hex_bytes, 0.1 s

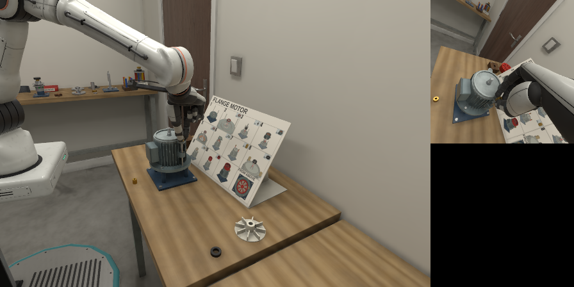R -106 317 776, 2 99 11, 9 -11 99, 3, tips 22 54 176, 33 79 177, 8 78 178, -14 58 82, -30 58 74. Base. Camera 512, 1 41 91, 100 -3 0

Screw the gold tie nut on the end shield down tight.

8098017FE8027EC8AAFFF800800800800800800800800800800800800800800800800800800
